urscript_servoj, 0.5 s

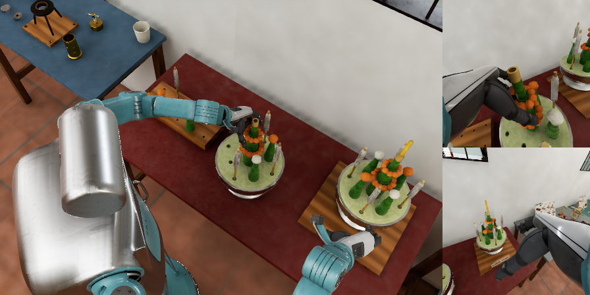R joints 78 52 -49 98 -112 74 -112, 574 -236 552, 17 55 -82, 96 -29 0, 96, tips 15 -12 123, 21 106 124, 4 106 125. L joints 33 38 -33 116 17 -84 84, 527 227 334, 29 -33 -90, -81 -58 -5, 59, tips 22 5 124, 21 -97 125, 5 -40 64. Torso joints 439. Camera 165 -466 1533, 18 48 -86, 94 -33 1
servoj([1.3537, 0.9053, -0.8497, 1.7171, -1.9574, 1.2829, -1.9469]) # right
rq_move(0) # right
set_thumb([0.015, -0.012, 0.123]) # right
set_index([0.021, 0.106, 0.124]) # right
set_middle([0.004, 0.106, 0.125]) # right
servoj([0.5681, 0.6591, -0.5721, 2.0238, 0.2897, -1.4607, 1.4662]) # left
rq_move(99) # left
set_thumb([0.022, 0.005, 0.124]) # left
set_index([0.021, -0.097, 0.125]) # left
set_middle([0.005, -0.040, 0.064]) # left
set_torso([0.439])

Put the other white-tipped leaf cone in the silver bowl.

servoj([0.4275, 0.7867, -0.4920, 2.1152, 0.3014, -1.4330, 1.5181]) # left
rq_move(100) # left
